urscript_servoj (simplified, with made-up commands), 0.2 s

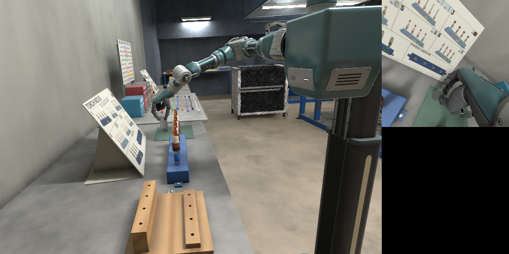R joints 103 81 -121 100 -116 40 -140, 536 -418 913, 1 0 -100, 99 -10 1, 16, tips 15 31 124, 23 62 125, 7 61 125, -10 40 59, -21 40 53. Torso joints 702. Base. Camera 471 667 1180, -6 -96 -29, -100 8 -5
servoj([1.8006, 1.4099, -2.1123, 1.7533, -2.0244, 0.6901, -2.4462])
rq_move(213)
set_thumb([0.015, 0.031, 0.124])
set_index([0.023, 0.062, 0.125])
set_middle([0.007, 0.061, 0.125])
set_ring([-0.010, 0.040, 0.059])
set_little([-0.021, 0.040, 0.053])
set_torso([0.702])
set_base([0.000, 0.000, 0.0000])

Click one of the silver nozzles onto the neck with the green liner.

servoj([1.8894, 1.4647, -2.0279, 1.8637, -1.9600, 0.8600, -2.5072])
rq_move(254)
set_thumb([0.016, 0.043, 0.120])
set_index([0.022, 0.056, 0.123])
set_middle([0.006, 0.054, 0.122])
set_ring([-0.010, 0.041, 0.057])
set_little([-0.021, 0.041, 0.052])
set_base([0.000, 0.000, 0.0001])
